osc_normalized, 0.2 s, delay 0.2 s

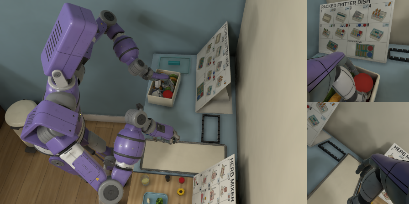R 436 -101 183, -1 0 -100, 100 -1 -1, 63, tips 15 8 125, 23 86 125, 6 85 126, -10 40 66. L 426 249 69, 25 -39 -89, -84 -54 0, 31, tips 15 -15 124, 15 -78 126, 6 -44 69, -10 -41 61. Base. Camera 512 -770 1395, -9 58 -81, 100 5 -8

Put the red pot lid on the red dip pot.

[0.000, 0.000, 0.000, 0.000, 0.000, 0.000, -0.31, 0.000, 0.000, 0.000, 0.000, 0.000, 0.000, 0.000, 0.000, 0.000, 0.000, 0.000, 0.000, 0.002, 0.002, -0.005, 0.000, 0.000, 0.000, 0.66, 0.000, 0.014, 0.005, -0.005, -0.018, 0.005, 0.000, 0.000, 0.000, 0.000, 0.000, 0.000, 0.000, 0.000, 0.000]
